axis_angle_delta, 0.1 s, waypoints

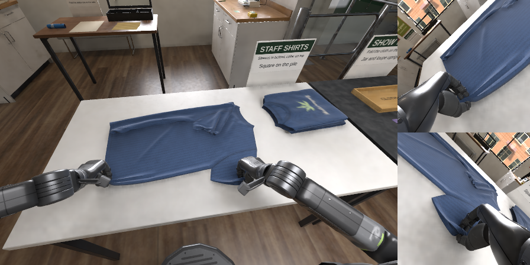R 348 -221 16, 2 1 -100, 98 18 3, 9, tips 15 33 125, 21 57 126, 4 58 125, -12 50 121, -28 60 110. L 414 278 16, 3 0 -100, -100 9 -3, 9, tips 15 -34 125, 21 -57 126, 4 -58 125, -13 -56 121, -27 -55 109. Base. Head -9 46. Camera 87 -12 589, 66 -11 -74, -15 -99 1

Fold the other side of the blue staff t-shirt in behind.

right position: -0.1 0.0 -0.4; rotation: -0.33 0.31 -0.89 0.7; gripper: 0.0; thumb: 0.0 0.6 0.0; index: 0.0 -0.8 -0.1; middle: 0.0 -0.5 0.0; ring: 0.0 -0.2 0.0; little: 0.0 -0.6 0.0
left position: -0.1 0.0 -0.4; rotation: -0.35 0.70 0.62 0.1; gripper: 0.0; thumb: 0.0 -0.7 -0.1; index: 0.0 0.8 -0.1; middle: 0.0 0.5 0.0; ring: 0.0 0.5 0.0; little: 0.0 0.6 0.0
base: 0.0 0.0 0.0
head: -0.1 0.0
